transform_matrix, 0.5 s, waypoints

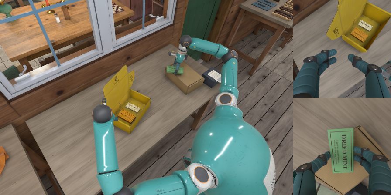R 492 -423 127, 8 4 -100, 38 -93 0, 54, tips 0 -36 145, 12 35 146, -12 35 146. L 592 209 227, 33 -31 -89, -81 -57 -11, 28, tips 0 23 146, 12 -22 147, -12 -22 147. Base. Camera 204 521 1006, 29 -54 -79, -85 -52 4
right matrix: 0.922 0.378 0.084 0.492 0.376 -0.926 0.036 -0.423 0.091 -0.001 -0.996 0.127; gripper: 0.054; thumb: 0.000 -0.036 0.145; index: 0.012 0.035 0.146; middle: -0.012 0.035 0.146
left matrix: 0.475 -0.814 0.334 0.592 -0.761 -0.571 -0.309 0.209 0.442 -0.108 -0.890 0.227; gripper: 0.028; thumb: 0.000 0.023 0.146; index: 0.012 -0.022 0.147; middle: -0.012 -0.022 0.147
base: 0.000 0.000 0.000

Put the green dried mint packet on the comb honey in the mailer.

right matrix: 0.990 0.100 0.097 0.584 0.101 -0.995 0.000 -0.254 0.096 0.010 -0.995 0.130; gripper: 0.040; thumb: 0.000 -0.027 0.144; index: 0.012 0.028 0.146; middle: -0.012 0.028 0.145
left matrix: 0.475 -0.814 0.334 0.592 -0.761 -0.571 -0.310 0.209 0.443 -0.107 -0.890 0.227; index: 0.012 -0.021 0.147; middle: -0.012 -0.021 0.147
